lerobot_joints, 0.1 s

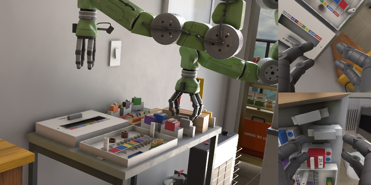R joints -32 -38 53 91 130 134 -20, 317 -52 931, 0 0 -100, -100 -3 0, 64, tips 18 -40 147, 18 40 147, -18 40 147, -18 -40 147. L joints 14 0 86 32 110 160 42, 526 309 1127, 0 0 -100, -60 80 0, 39, tips 18 27 146, 18 -28 147, -18 -28 147, -18 28 147. Torso joints 832. Base. Camera -369 1241 1313, 57 -80 -21, -80 -59 8
{"right_j1.pos": -31.6, "right_j2.pos": -38.3, "right_j3.pos": 53.0, "right_j4.pos": 91.5, "right_j5.pos": 130.0, "right_j6.pos": 134.4, "right_j7.pos": -20.1, "right_grip.pos": 51, "right_thumb_x.pos": 18.3, "right_thumb_y.pos": -40.3, "right_thumb_z.pos": 146.6, "right_index_x.pos": 18.4, "right_index_y.pos": 40.2, "right_index_z.pos": 146.7, "right_middle_x.pos": -18.4, "right_middle_y.pos": 40.3, "right_middle_z.pos": 146.8, "right_ring_x.pos": -18.4, "right_ring_y.pos": -40.0, "right_ring_z.pos": 146.8, "left_j1.pos": 14.2, "left_j2.pos": -0.3, "left_j3.pos": 85.7, "left_j4.pos": 31.7, "left_j5.pos": 109.5, "left_j6.pos": 160.1, "left_j7.pos": 41.8, "left_grip.pos": 31, "left_thumb_x.pos": 18.4, "left_thumb_y.pos": 27.2, "left_thumb_z.pos": 146.4, "left_index_x.pos": 18.4, "left_index_y.pos": -27.6, "left_index_z.pos": 146.8, "left_middle_x.pos": -18.4, "left_middle_y.pos": -27.6, "left_middle_z.pos": 146.8, "left_ring_x.pos": -18.4, "left_ring_y.pos": 27.6, "left_ring_z.pos": 146.7, "t1.pos": 832.0, "forward.pos": 0.0, "left.pos": 0.0, "turn_left.pos": 0.0}

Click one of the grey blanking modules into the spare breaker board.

{"right_j1.pos": -31.6, "right_j2.pos": -37.8, "right_j3.pos": 51.6, "right_j4.pos": 91.4, "right_j5.pos": 131.0, "right_j6.pos": 133.0, "right_j7.pos": -19.2, "right_grip.pos": 49, "right_thumb_x.pos": 18.3, "right_thumb_y.pos": -37.3, "right_thumb_z.pos": 146.6, "right_index_x.pos": 18.4, "right_index_y.pos": 37.2, "right_index_z.pos": 146.7, "right_middle_x.pos": -18.4, "right_middle_y.pos": 37.3, "right_middle_z.pos": 146.8, "right_ring_x.pos": -18.4, "right_ring_y.pos": -37.0, "right_ring_z.pos": 146.8, "left_j1.pos": 14.2, "left_j2.pos": -0.2, "left_j3.pos": 85.6, "left_j4.pos": 31.7, "left_j5.pos": 109.6, "left_j6.pos": 160.0, "left_j7.pos": 41.8, "left_grip.pos": 30, "left_thumb_x.pos": 18.4, "left_thumb_y.pos": 26.3, "left_thumb_z.pos": 145.8, "left_index_x.pos": 18.4, "left_index_y.pos": -27.3, "left_index_z.pos": 146.1, "left_middle_x.pos": -18.4, "left_middle_y.pos": -27.3, "left_middle_z.pos": 146.1, "left_ring_x.pos": -18.4, "left_ring_y.pos": 27.4, "left_ring_z.pos": 146.1, "t1.pos": 831.9, "forward.pos": -0.1, "left.pos": -0.1, "turn_left.pos": 0.0}
